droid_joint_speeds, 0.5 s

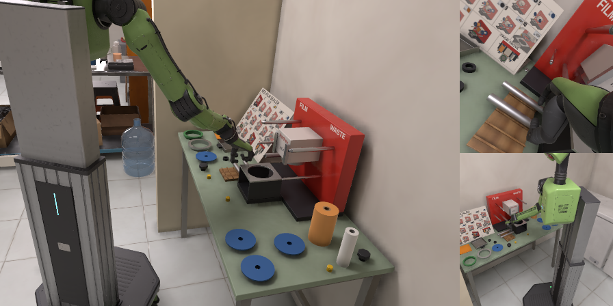R joints -13 38 72 -45 73, 335 -545 72, -2 -4 -100, 50 -87 3, 18, tips 17 24 106, 17 70 107, 6 44 74, -10 40 67. Torso joints 875. Base. Camera -979 -714 775, 88 15 -44, 21 -98 8

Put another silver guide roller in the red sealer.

[0.27, -0.16, -0.46, 0.31, -0.12, 0.89, 0.002, 0.010, 0.000, 0.003, -0.010, 0.000, 0.000, 0.000, 0.000, 0.000, 0.000, 0.000, 0.000, 0.000, 0.000, 0.000]
